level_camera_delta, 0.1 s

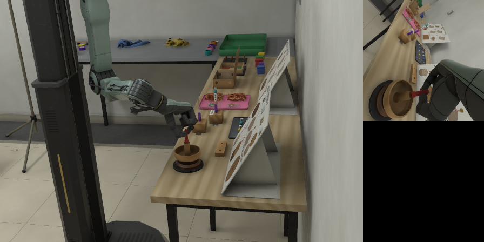R -19 691 1517, 40 90 -20, 62 -10 77, 1, tips 22 40 128, 25 67 131, 8 54 78, -13 51 69. Camera 1621, -3 39 92, 100 6 0

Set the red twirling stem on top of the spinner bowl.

R500501500500500500499t500504499i500497499m500499501r500500500
